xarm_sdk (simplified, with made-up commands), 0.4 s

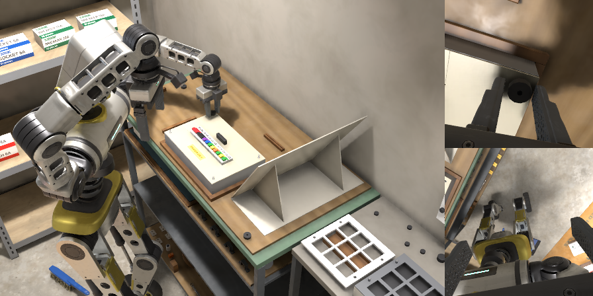R 298 -167 533, 0 0 -100, 0 -100 0, 110. L 295 455 95, 0 0 -100, 66 76 0, 31. Base. Camera 664 -1083 1281, -16 74 -66, 98 19 -3
right.set_servo_cartesian([297.5, -166.8, 532.8, -179.9, 0.0, 0.0])
right.set_gripper_position(850)
left.set_servo_cartesian([295.5, 455.5, 94.6, -179.9, -0.1, 139.1])
left.set_gripper_position(243)
base.move(0.0, 0.0, 0.0)

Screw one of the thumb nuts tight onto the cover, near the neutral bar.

right.set_servo_cartesian([297.5, -166.9, 532.9, -179.9, 0.0, 0.0])
left.set_servo_cartesian([295.5, 455.5, 95.3, -179.9, -0.1, 134.5])
left.set_gripper_position(135)
